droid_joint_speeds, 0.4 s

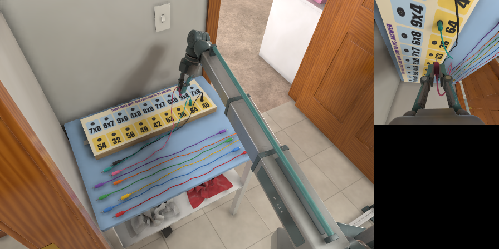R joints 58 94 193 224 23 -105 -112, 567 -659 163, 22 35 -91, -85 53 1, 11. Torso joints 574. Base. Camera 378 222 1030, 11 -62 -78, -98 -20 2

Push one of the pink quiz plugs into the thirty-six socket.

[0.05, -0.21, 0.020, 0.018, 0.25, 0.01, -0.13, 1.00, 0.000, 0.000, 0.000, 0.000]
